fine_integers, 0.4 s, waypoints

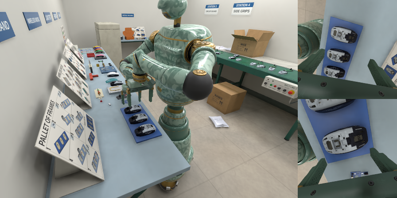R 340 -37 67, 2 5 -100, 100 -3 1, 103. L 361 195 199, 0 0 -100, 100 5 0, 103. Base. Camera 575 787 583, -35 -79 -51, -92 39 2
33989,-3725,6659,-22309,-21705,-755,10282,36082,19522,19948,-21608,-22795,-35,10284,0,0,0

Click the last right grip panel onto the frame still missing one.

33964,-3771,11403,-22305,-21698,-700,10282,36107,19522,19937,-21607,-22795,-32,10284,-2,-14,1
